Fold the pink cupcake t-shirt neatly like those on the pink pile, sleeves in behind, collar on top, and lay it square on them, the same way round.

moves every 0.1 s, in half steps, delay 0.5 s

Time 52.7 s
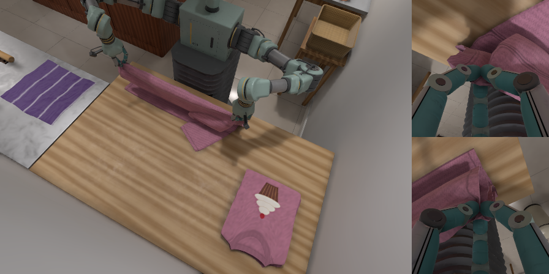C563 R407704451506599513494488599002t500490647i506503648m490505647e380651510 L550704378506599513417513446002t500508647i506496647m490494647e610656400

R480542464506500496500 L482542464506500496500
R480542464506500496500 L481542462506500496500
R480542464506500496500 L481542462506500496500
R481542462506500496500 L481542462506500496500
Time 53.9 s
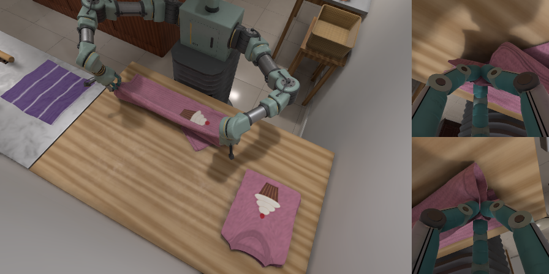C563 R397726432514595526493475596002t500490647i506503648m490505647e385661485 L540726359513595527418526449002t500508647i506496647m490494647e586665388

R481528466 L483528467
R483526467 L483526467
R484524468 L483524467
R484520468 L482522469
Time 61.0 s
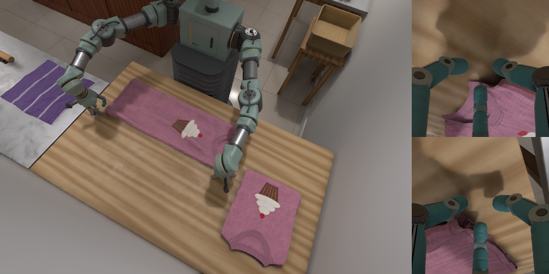C563 R375742410509598517493483598034t500475646i521513647m478513647e395672466 L536742328508598518417517447034t500525646i521488647m479488647e557677384

R502428505e507442490 L501428507e487442500
R502430505e507442490 L503430508e487442500
R503436504e508446488 L503436508e486446502
R503438504e508446488 L503436508e486446502
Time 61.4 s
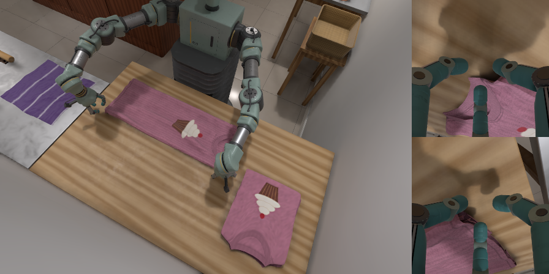C563 R375739410509598517493484598034t500475646i521513647m478513647e395671466 L536739328508598518417517446034t500525646i521488647m479488647e558674384

R503438504e508446488 L501438507e484448501
R503440504e508446488 L501438507e484448501
R503444504e508450488 L501446507e484452501
R502458505e508462488 L501458507e484462501
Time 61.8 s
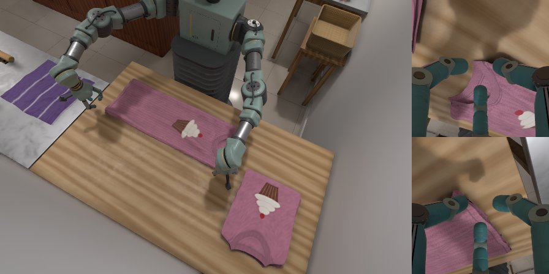C563 R375728410509598517493484598034t500475646i521513647m478513647e394660467 L536728328508598518417517446034t500525646i521488647m479488647e558664384

L503476508
hold
hold
hold
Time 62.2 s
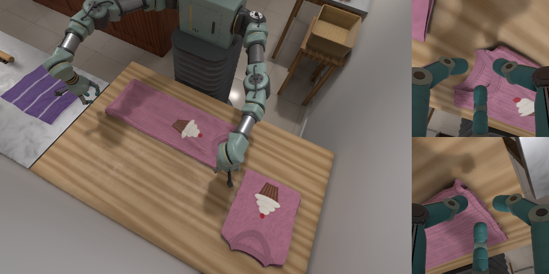C563 R375718410509598517493484598034t500475646i521513647m478513647e395650466 L536718328508598518417517446034t500525646i521488647m479488647e558654384

R503494504
hold
Rt500499500i501500500m499500500 Lt500501500i501500500m499499500
R511496501500496500500t500491500i508504500m492504500 L497496516498496499500t500509500i508495500m492495500
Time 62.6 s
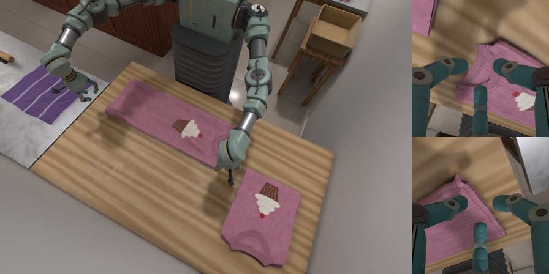C563 R375715410509598517493483598034t500475646i521513647m478513647e394645466 L536715328508598518417517446034t500525646i521488647m479488647e558649384

R523498493498490499500t500483500i515509500m485509500 L490498531498488499500t500518500i516491500m485491500
R536500486497482501500t500478500i520512500m480511500 L481500549496482498500t500522500i520489500m480489500
R547500481496476500500 L478502560496476498500
R553500477496472500500 L473502569496472500500m491495500
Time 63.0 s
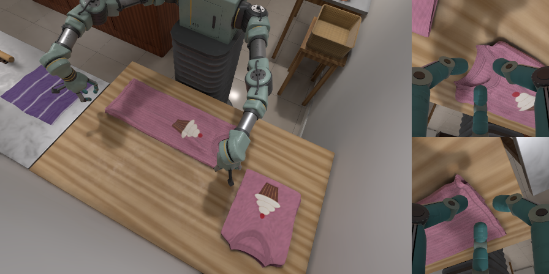C563 R375714410509598517493483598034t500475646i521513647m478513647e394645466 L536714328508598518417517446034t500525646i521488647m479488647e558648384

R559500475496468498500 L468500576496468500500
R562502472496466498500 L464500580496466500500
R566502470495464497500 L462500584496464500500
R569502467495462497500 L459502589496462498500
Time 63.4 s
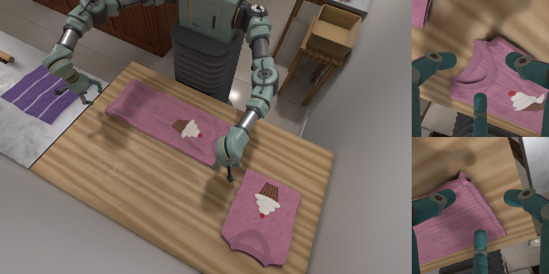C563 R378715408508598517488484598069t500457647i536521647m463521647e395645466 L534715332508598517421517441070t500544647i537479647m463479647e563647384

R574502467494460499500 L457504593496460498500
R576504466494458499500 L455504598496458498500
R579504465494458499500 L457504599496456500500
R580504463495456497500 L453504602494454499500
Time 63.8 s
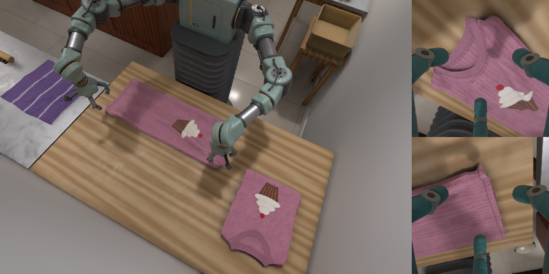C563 R389715403505599516468487594081t500451647i542525647m457524647e397644463 L527715345506599515434515426081t500549646i542476647m458476647e576646384

R581504461495456497500 L452504604494454499500
R581504461493454497500 L451504605495452497500
R584504460493454497500 L450504607495452497500
R584504460493454497500 L449504606495452497500
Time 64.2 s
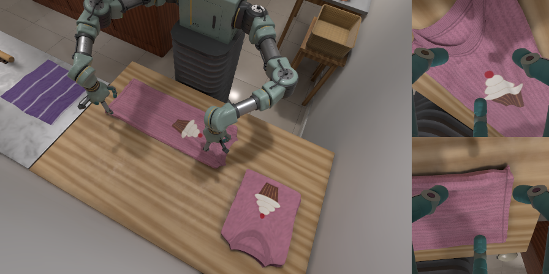C563 R399716398503599514450489586082t500451647i542525647m457524647e400644460 L521716358504599514450514415081t500549646i542476647m458476647e580647385

R584504460494454499500 L450504607495454497500
R581504461494454499500 L450504604496454500500
R580504463494456499500 L452504604496454500500
R578504462494456499500 L451504601496454500500
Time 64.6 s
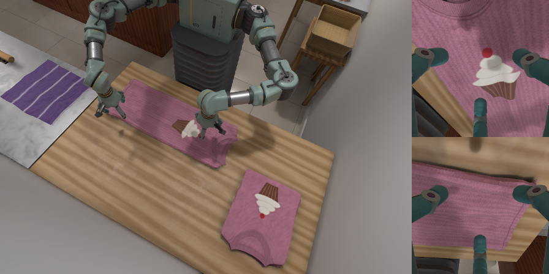C563 R412717391501599511430493571082t500451647i542525647m457524647e405644455 L513717374501599511473510404081t500549646i542476647m458476647e581651385

R577504464495458497500 L452504599495456497500
R575504465495458497500 L453504597495458497500
R572502466495460497500 L457504595495460497500
R568502469494462499500 L459504589496462500500e421524506
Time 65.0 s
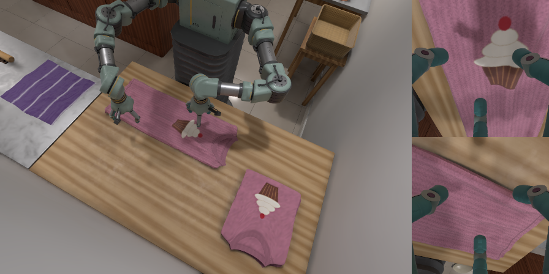C563 R427718383499600508412496548082t500451647i542525647m457524647e415645448 L504719393500600507502507400081t500549646i542476647m458476647e574656384

R565502471494464499500 L462504584496464500500e423518507
R560502473494466499500 L464504578496466498500e424520510
R556502476495468497500 L465502572496468498500
R551500478496472498500 L468500567496470498500
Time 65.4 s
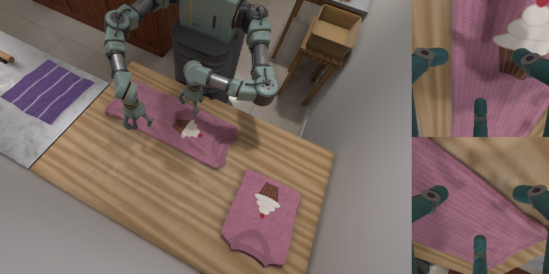C563 R438720378499600505404498529082t500451647i542525647m457524647e422646443 L497720406500600504523504403081t500549646i542476647m458476647e566659384

R545502480496474498500 L471502559496474498500
R534500485496482498500 L480502546498480499500
L489500528
R509498500498496499500
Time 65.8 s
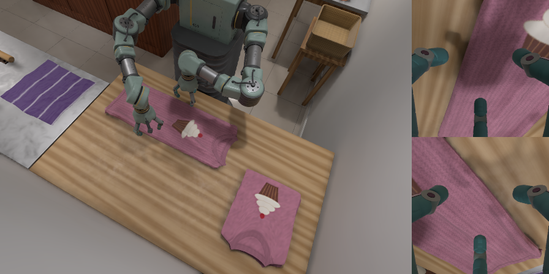C563 R448720373499600502400499509082t500451647i542525647m457524647e430647439 L490721419500600501542501409081t500549646i542476647m458476647e553663385

hold
hold
R500496504
hold
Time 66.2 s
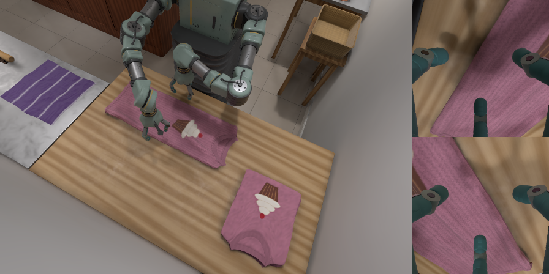C563 R455721369500600500400500495082t500451647i542525647m457524647e437649436 L486721428500600500554500416081t500549646i542476647m458476647e542666387

hold
R497496505
R496494505
hold
R498496504
hold
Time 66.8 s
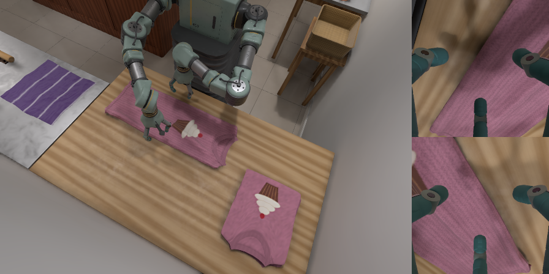C563 R456721368500600500400500494082t500451647i542525647m457524647e438649436 L486721429500600500555500417081t500549646i542476647m458476647e541666387

hold
hold
R502508505 L499508502
R502518505 L499518502
R502532505 L500532500
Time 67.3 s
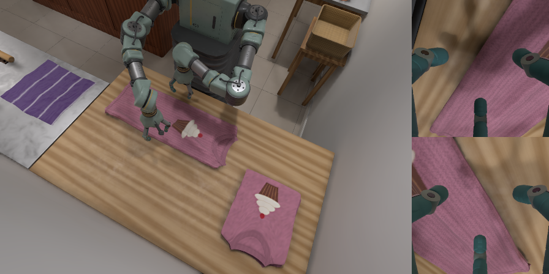C563 R456721368500600500400500494082t500451647i542525647m457524647e437649436 L486721429500600500555500417081t500549646i542476647m458476647e541666387

R500540504 L501540498
R503548504 L501546498
R503552504 L501550498
R502554505 L501552498
R502554505 L501552498
R502552505 L501550498
